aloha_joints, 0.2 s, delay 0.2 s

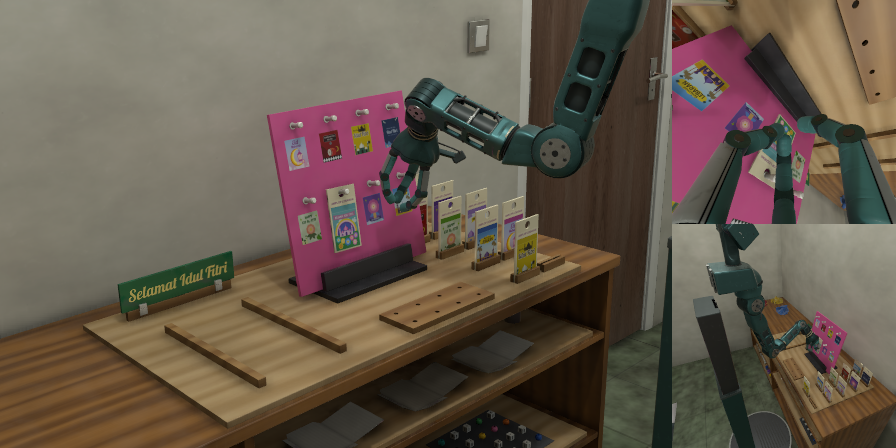R joints -14 10 103 -37 -86 -96, 523 51 198, 35 14 -93, -37 93 0, 13, tips 0 -9 153, 23 14 152, -8 4 153. Torso joints 838. Base. Camera -566 1298 676, 68 -67 -30, -71 -70 -4
[-0.250, 0.168, 1.801, -0.651, -1.504, -1.668, 0.09, 0.000, -0.009, 0.153, 0.023, 0.014, 0.152, -0.008, 0.004, 0.153, 0.838, 0.000, 0.000, 0.000]

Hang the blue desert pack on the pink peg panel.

[-0.043, 0.065, 1.922, -0.606, -1.428, -1.920, 0.08, 0.000, -0.008, 0.153, 0.023, 0.014, 0.152, -0.006, 0.004, 0.153, 0.838, 0.000, 0.000, 0.000]
